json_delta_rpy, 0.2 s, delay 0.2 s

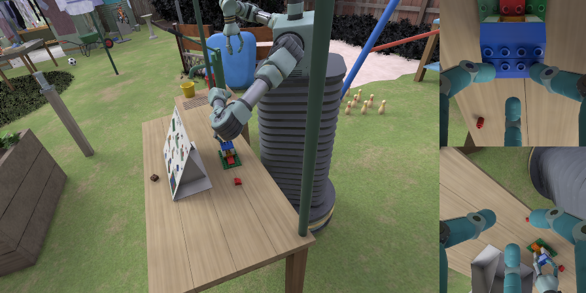R 364 -191 420, 0 0 -100, -69 72 0, 39, tips 0 -28 146, 24 14 146, -24 14 146. L 347 240 107, 0 1 -100, 53 85 1, 39, tips 0 27 145, 24 -14 145, -24 -13 146. Base. Camera -15 1163 802, 32 -73 -60, -95 -28 -16

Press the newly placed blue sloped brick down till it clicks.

{"right": {"position": {"x": 0.4, "y": 0.3, "z": -0.1}}, "left": {"position": {"x": 0.3, "y": 0.2, "z": 3.8}}}
